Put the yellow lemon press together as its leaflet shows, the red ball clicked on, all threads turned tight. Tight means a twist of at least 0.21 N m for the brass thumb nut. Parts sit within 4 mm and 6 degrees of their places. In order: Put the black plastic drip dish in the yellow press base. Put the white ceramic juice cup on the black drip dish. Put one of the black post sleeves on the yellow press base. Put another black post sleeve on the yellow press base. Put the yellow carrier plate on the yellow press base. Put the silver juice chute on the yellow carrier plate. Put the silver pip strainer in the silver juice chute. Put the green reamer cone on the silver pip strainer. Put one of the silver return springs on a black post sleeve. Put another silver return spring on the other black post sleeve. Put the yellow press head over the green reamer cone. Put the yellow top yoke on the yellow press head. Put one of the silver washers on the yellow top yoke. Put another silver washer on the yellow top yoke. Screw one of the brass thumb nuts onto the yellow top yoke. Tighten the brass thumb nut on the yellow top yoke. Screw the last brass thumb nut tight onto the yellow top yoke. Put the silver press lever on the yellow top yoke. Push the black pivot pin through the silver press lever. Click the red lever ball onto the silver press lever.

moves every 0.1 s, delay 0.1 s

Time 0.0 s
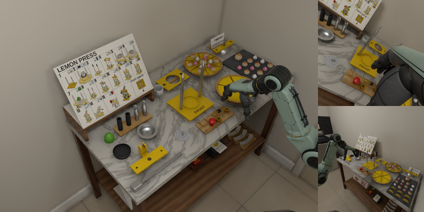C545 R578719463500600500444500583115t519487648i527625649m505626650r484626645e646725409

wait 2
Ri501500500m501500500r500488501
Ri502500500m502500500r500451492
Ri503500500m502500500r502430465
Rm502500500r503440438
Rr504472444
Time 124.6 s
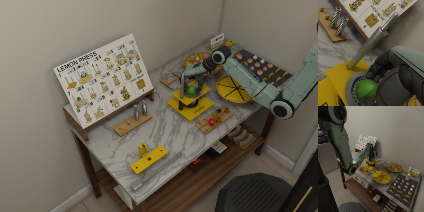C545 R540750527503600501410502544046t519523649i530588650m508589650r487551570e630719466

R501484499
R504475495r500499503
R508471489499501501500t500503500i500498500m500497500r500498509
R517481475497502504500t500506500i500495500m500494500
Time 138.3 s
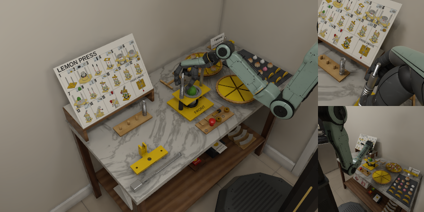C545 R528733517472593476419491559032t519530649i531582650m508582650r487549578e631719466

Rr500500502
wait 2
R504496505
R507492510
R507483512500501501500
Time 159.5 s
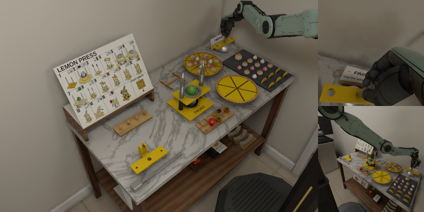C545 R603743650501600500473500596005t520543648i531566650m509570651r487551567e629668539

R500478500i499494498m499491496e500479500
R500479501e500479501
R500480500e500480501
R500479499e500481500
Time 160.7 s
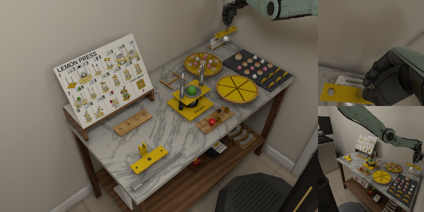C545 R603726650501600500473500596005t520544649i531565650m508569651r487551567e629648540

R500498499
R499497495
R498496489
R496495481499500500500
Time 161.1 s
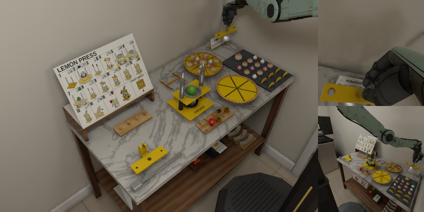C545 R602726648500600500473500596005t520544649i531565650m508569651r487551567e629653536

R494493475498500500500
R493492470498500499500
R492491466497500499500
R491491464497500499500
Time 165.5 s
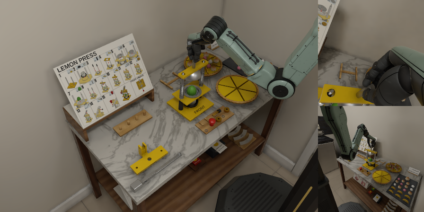C545 R540703527501600505471496596005t520543649i531565650m508569651r487551567e620690466

R500500500
hold
hold
hold
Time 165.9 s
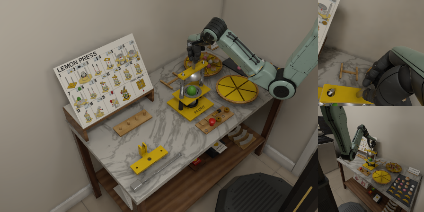C545 R540703527501600505472496596005t520543649i531565650m508569651r487551567e620690466

R500500500500501500500
R499501500500502500500
R499502500
R500504499
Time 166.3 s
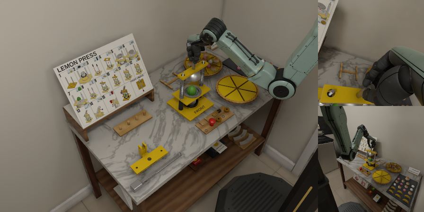C545 R539704527501600505473496596005t520543649i531565650m508569651r487551567e620690466

R501504499
R500503500
hold
hold
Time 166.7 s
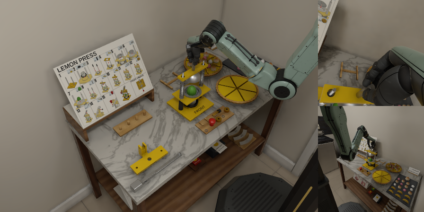C545 R539706527501600505473496596005t520543649i531565650m508569651r487551567e621690466

R501499500
R501504500
R501509500
R501512500
R500513500
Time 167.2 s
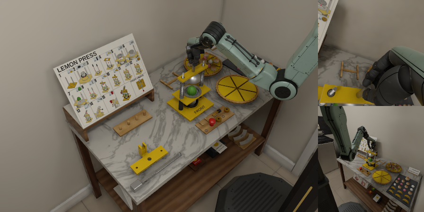C545 R540709527501600505473496596005t520543649i531565650m508569651r487551567e622690465

R500510500
R500505500
hold
hold
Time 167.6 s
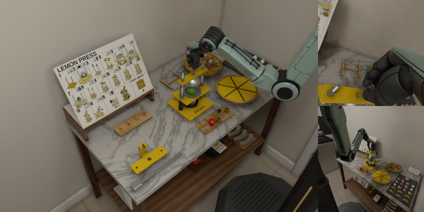C545 R540713527501600505473496596005t520543649i531565650m508569651r487551567e623691464

R500499499t501514495i498495498
hold
R500499500
hold
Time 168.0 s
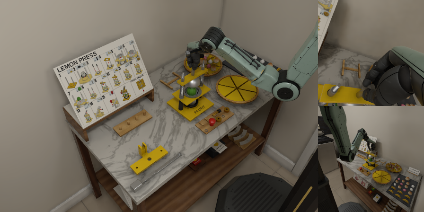C545 R540713527501600505473496596005t520544648i530565650m508569651r487551567e624691464

R501500500t500507498i500497499m500495498
Rt500500501i501500500m500499500
R500499500t500499500i500501500m500501500
hold
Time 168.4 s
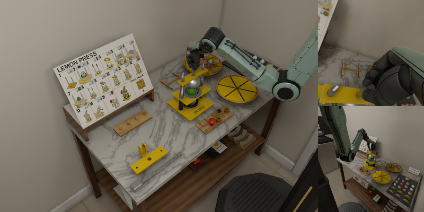C545 R540713527501600505473496596007t520542649i531566650m508570651r487551567e624691464

Rt500500499i499501500m500501499
Rt500499500i500502500m500501500
Rt500496500i500506500m500505500r500500501
Rt500491500i500513500m500509499r500498506
Rt500492500i500510500m500507499r500499506
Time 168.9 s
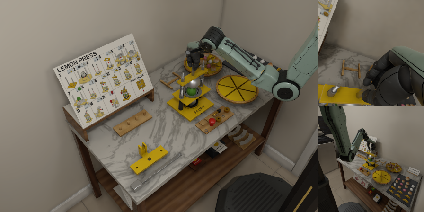C545 R540713527501600505473496596014t520539649i531571650m508574651r487551568e624691464

Rt500496500m500503499r500499506
Ri500501500r500499506
Rr500499506
Rr500499504
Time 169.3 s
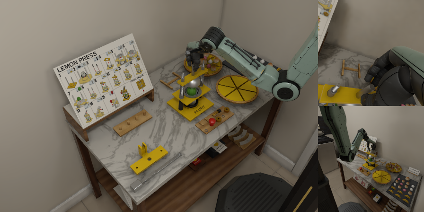C545 R540713527501600505473496596026t520533649i531579650m508579650r487549578e624691464

hold
hold
R500494500
R500487500
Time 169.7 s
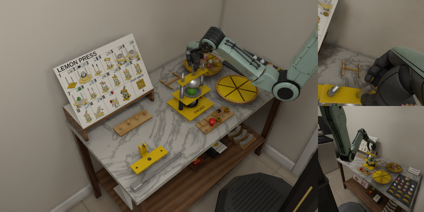C545 R540712527501600505473496596026t520533649i531579650m508579650r487549579e623691465

R500479500
R500475500
R500478500
R500484500
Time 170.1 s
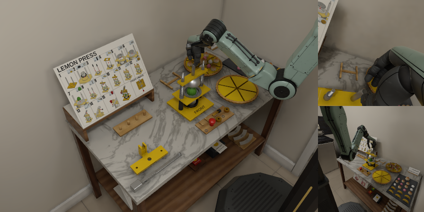C545 R540702527501600505473495596026t520533649i531579650m508579650r487549579e619690466

R500492500
hold
hold
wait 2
B494500500
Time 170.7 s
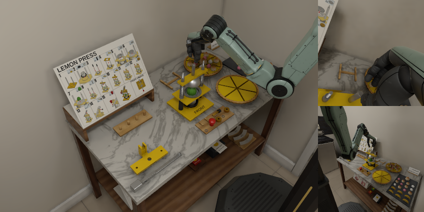C545 R540700527501600505473496596026t520533649i531579650m508579650r487549579e618689467

B483500500
B472500499
B462500498
B454500498
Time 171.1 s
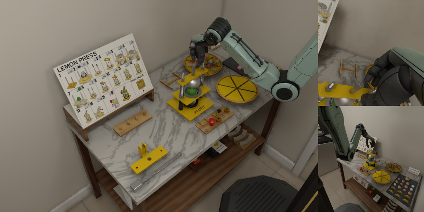C545 R547701519501600505473496596026t520533649i531579650m508579650r487549579e626689458

B448500499
B445500499
B444500499
B446500499
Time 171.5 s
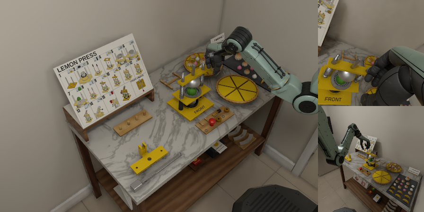C545 R563701501501600505473496596026t520533649i531579650m508579650r487549579e641689440

B450500499
B457500499
B466500499
B476500500
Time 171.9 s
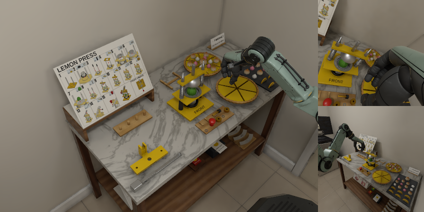C545 R576700486501600505474495596026t520533649i531579650m508579650r487549579e654689426

B488500500
B497500503
B500500509
B500500518
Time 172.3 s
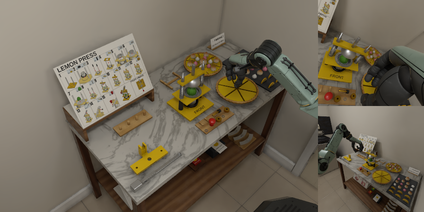C545 R577701484501600505473496596026t520533649i531579650m508579650r487549579e656689423

B500500527
R501499497 B500500535
R500499498 B500500542
B501500548
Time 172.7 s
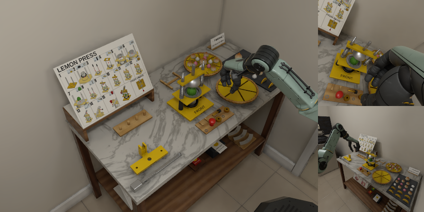C545 R569700471501600505463496593026t520533649i531579650m508579650r487549579e653689419

B501500553
R499500500 B500500558
B500500561
B500500564
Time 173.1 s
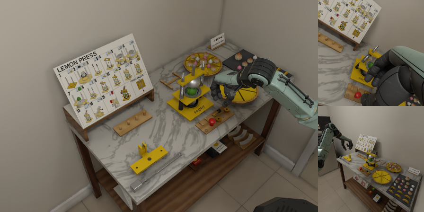C545 R556700445500600505446496584026t520533649i531579650m508579650r487549579e650689412

B500500566
R500500500 B500500566
B500500565
B500500563
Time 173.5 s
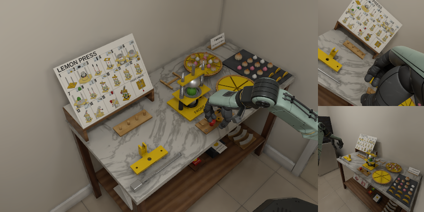C545 R550700421499600505432496573026t520533649i531579650m508579650r487549579e648689403

B500500559
B500500555
B500500550
B500500544
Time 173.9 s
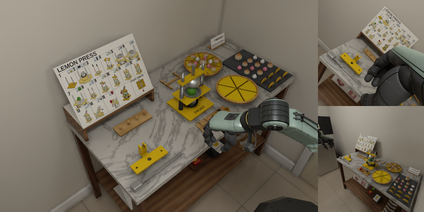C545 R548700396498600505420496560026t520533649i531579650m508579650r487549579e648689396

R500500501 B500500537
B500500529
R500500501 B500500521
B500500513
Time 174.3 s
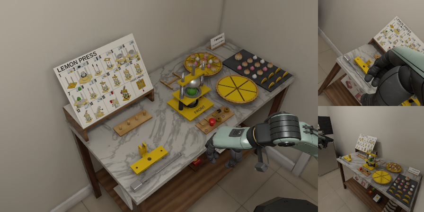C545 R549700383498600505415496553026t520533649i531579650m508579650r487549579e648689392

R500500502 B502500506
B509500503
B521500506
B534500510
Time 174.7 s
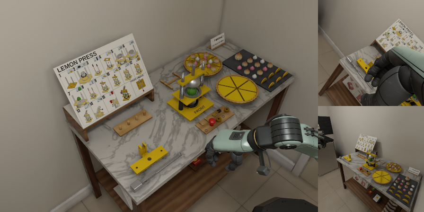C545 R545700381497600504414495551026t520533649i531579650m508579650r487549579e644689392

B544501514
B550501516
B551501515
B547501513
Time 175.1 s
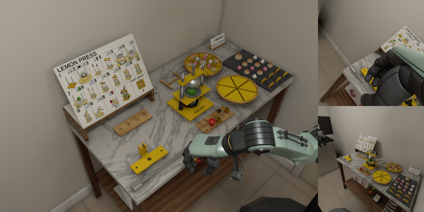C545 R525701376497600504412496547026t520533649i531579650m508579650r487549579e623689391

B539501511
B529500508
B515500504
hold
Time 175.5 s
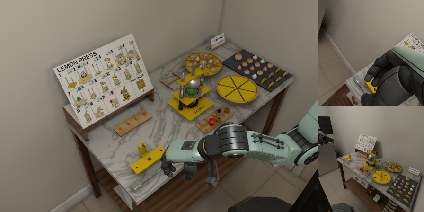C545 R512701373498600504411496545026t520533649i531579650m508579650r487549579e611689390

R504498500
hold
hold
hold
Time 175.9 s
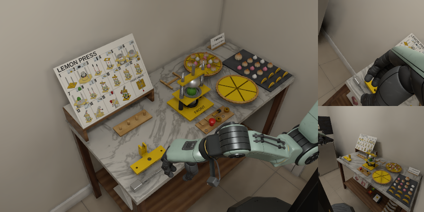C545 R514700373497600504411496545026t520533649i531579650m508579650r487549579e611689390

R496505505500501500500t500498500i500502500m500502500
R496508511500502500500t500494500i500506500m500506500
R494514519499503499500t500491500i500509500m500509500
R489521526499504499500t500489500i500511500m500511500
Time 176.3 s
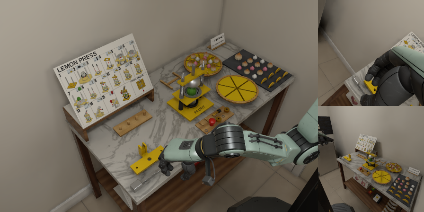C545 R512704377498600504412497547037t520528649i531584650m508584650r487549579e611690392

R485527533499506500500t500489500i500511500m500511500
R483530536499507500500t500489500i500511500m500511500
R483531538499507499500t500489500i500511500m500511500
R483530538499507500500t500488500i500511500m500511500
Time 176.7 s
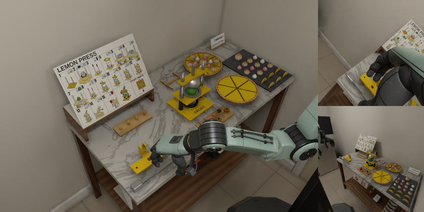C545 R505717392501600502417500555064t519515649i531598650m508598650r487549579e611690396

R483530538499507500500t500488500i500511500m500511500
R483530539499506500500t500488500i500511500m500511500
R483531539499506500500t500490500i500509500m500509500
R483531538499507500500m500506500
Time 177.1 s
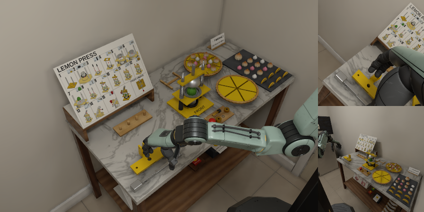C545 R498731409502600499422502563093t519500649i531612650m508612650r487549579e607689399

R483530538500507500500
R483530538500507500500i500501500
R482530538499507500500
R483530537499507500500
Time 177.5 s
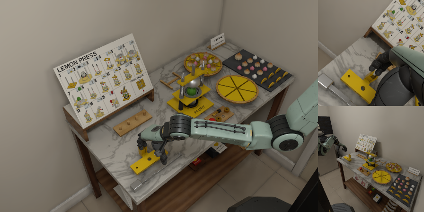C545 R490744426504600497430505571098t519497649i531615650m508615650r487549579e599686403

R485527534500506500500
R487523530500505500500
R490516522500504501500
R493510513
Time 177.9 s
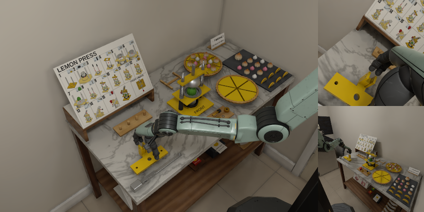C545 R485755439504600495436506576098t519497649i531615650m508615650r487549579e590682408

R496504506501501501500
hold
hold
hold
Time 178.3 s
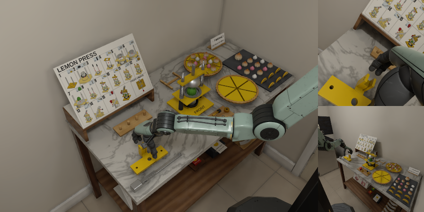C545 R484756440504600496436506577098t519497649i531615650m508615650r487549579e588681408

R501505499
R501511499
R501517499
R501519499
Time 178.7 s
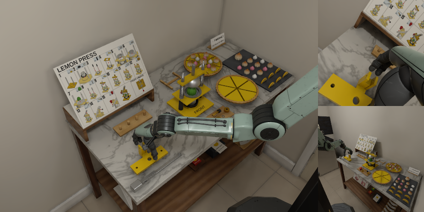C545 R484760440504600496436506577098t519497649i531615650m508615650r487549579e588681408

R501520499
R500518500
R500517500
R501516500
